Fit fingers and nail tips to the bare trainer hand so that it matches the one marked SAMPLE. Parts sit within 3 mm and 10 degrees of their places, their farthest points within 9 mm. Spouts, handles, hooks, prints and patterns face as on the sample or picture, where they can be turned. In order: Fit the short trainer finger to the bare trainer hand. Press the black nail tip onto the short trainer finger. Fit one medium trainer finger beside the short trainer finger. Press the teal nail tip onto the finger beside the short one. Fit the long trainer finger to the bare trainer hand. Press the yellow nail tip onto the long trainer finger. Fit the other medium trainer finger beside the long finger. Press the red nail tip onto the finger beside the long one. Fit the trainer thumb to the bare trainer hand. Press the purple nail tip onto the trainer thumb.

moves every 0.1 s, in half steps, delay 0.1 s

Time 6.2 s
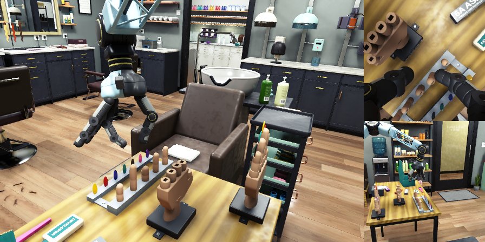C521 R469572396516594469401514492030t500472676i530625657m500526678r470625657e516461328

R487534498489532512500e502504522
R491534497489532512500e500508521
R491534497487534512500e505502524
R493532498487534512500e506500527
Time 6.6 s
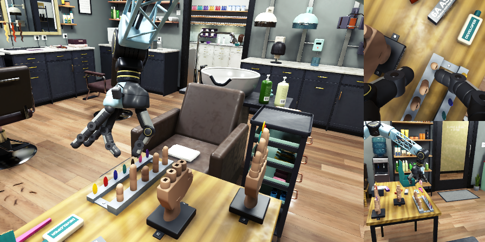C521 R466579395500591460401506515030t500472676i530625657m500526678r470625657e516462333

R496528499487532512500e506500527
R498530499484530511500
R499530498484530511500
R502530501486528510500
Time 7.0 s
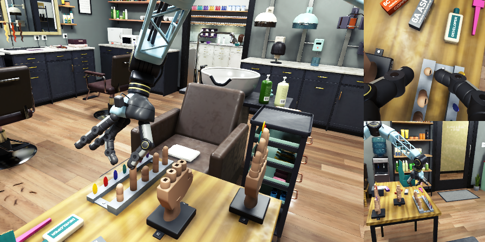C521 R464586394482586452408502538030t500472676i530625657m500526678r470625657e517463339

R502528499492516507500
R500526500
R500518500
hold
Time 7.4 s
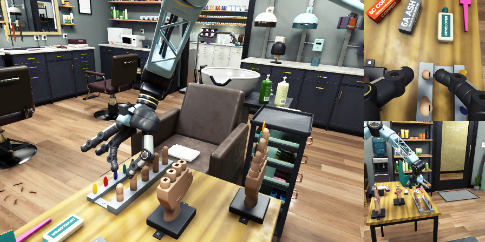C521 R464592394471582450413500550030t500472676i530625657m500526678r470625657e518465344

hold
hold
R493496498
R491498497
